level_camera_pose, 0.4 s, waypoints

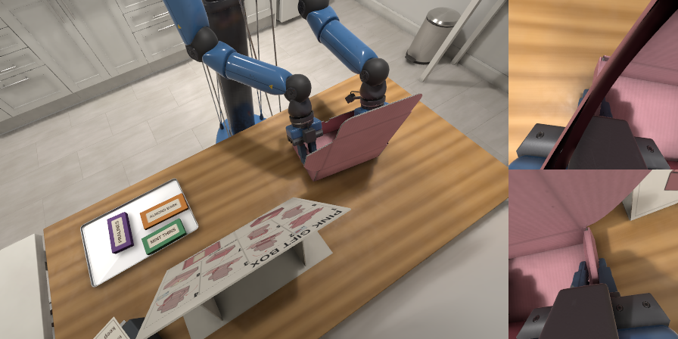R 132 644 391, 21 86 -46, -94 4 -35, 22. L 350 668 468, 17 89 -43, -94 1 -35, 13. Base. Camera 692, -6 87 48, 100 6 0
R533661348521586454406504465022 L587667367517589457406501465013 B500500500

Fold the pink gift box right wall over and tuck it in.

R532660348516587453406499467009 L587669367517588456406501466004
